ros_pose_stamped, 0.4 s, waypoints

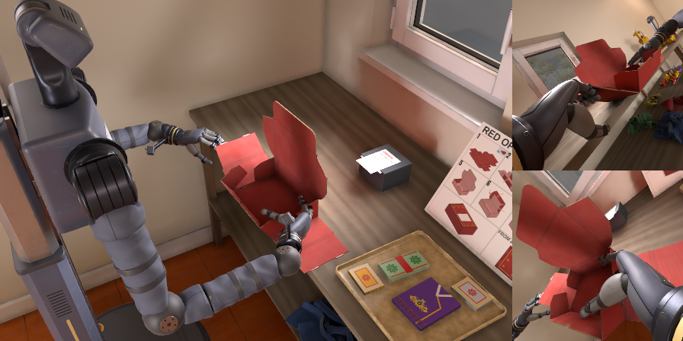R 515 -122 845, -2 99 -16, 99 0 -10, 96, tips 15 -12 123, 24 106 124, 9 105 126, -10 40 66, -21 39 60. L 453 237 806, 51 -54 -67, -46 48 -75, 54, tips 15 -12 124, 21 -81 125, 4 -81 125, -12 -82 122, -27 -84 109. Base. Camera 24 -1022 1808, 32 71 -63, 89 -45 -5
right_pose: {position: {x: 0.5148, y: -0.1218, z: 0.8450}, orientation: {x: -0.561, y: -0.516, z: -0.429, w: 0.485}}
right_gripper: {position: 0.0960}
right_thumb: {thumb_x: 0.0154, thumb_y: -0.0118, thumb_z: 0.1232}
right_index: {index_x: 0.0236, index_y: 0.1058, index_z: 0.1242}
right_middle: {middle_x: 0.0086, middle_y: 0.1049, middle_z: 0.1258}
right_ring: {ring_x: -0.0099, ring_y: 0.0401, ring_z: 0.0664}
right_little: {little_x: -0.0214, little_y: 0.0393, little_z: 0.0597}
left_pose: {position: {x: 0.4530, y: 0.2371, z: 0.8063}, orientation: {x: -0.337, y: 0.848, z: -0.380, w: 0.150}}
left_gripper: {position: 0.0539}
left_thumb: {thumb_x: 0.0154, thumb_y: -0.0123, thumb_z: 0.1241}
left_index: {index_x: 0.0213, index_y: -0.0810, index_z: 0.1254}
left_middle: {middle_x: 0.0043, middle_y: -0.0814, middle_z: 0.1251}
left_ring: {ring_x: -0.0123, ring_y: -0.0819, ring_z: 0.1215}
left_little: {little_x: -0.0274, little_y: -0.0838, little_z: 0.1095}
base: {forward: 0.0000, left: 0.0000, turn_left: 0.000}

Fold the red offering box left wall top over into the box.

right_pose: {position: {x: 0.5149, y: -0.1210, z: 0.8308}, orientation: {x: -0.524, y: -0.553, z: -0.457, w: 0.459}}
right_gripper: {position: 0.0866}
right_thumb: {thumb_x: 0.0147, thumb_y: -0.0124, thumb_z: 0.1235}
right_index: {index_x: 0.0236, index_y: 0.0908, index_z: 0.1252}
right_middle: {middle_x: 0.0058, middle_y: 0.0926, middle_z: 0.1252}
right_ring: {ring_x: -0.0099, ring_y: 0.0403, ring_z: 0.0661}
right_little: {little_x: -0.0209, little_y: 0.0386, little_z: 0.0589}
left_pose: {position: {x: 0.4539, y: 0.2371, z: 0.8058}, orientation: {x: -0.337, y: 0.849, z: -0.379, w: 0.150}}
left_gripper: {position: 0.0543}
left_thumb: {thumb_x: 0.0154, thumb_y: -0.0121, thumb_z: 0.1241}
left_index: {index_x: 0.0205, index_y: -0.0818, index_z: 0.1254}
left_middle: {middle_x: 0.0043, middle_y: -0.0815, middle_z: 0.1251}
left_ring: {ring_x: -0.0124, ring_y: -0.0824, ring_z: 0.1215}
left_little: {little_x: -0.0273, little_y: -0.0836, little_z: 0.1095}
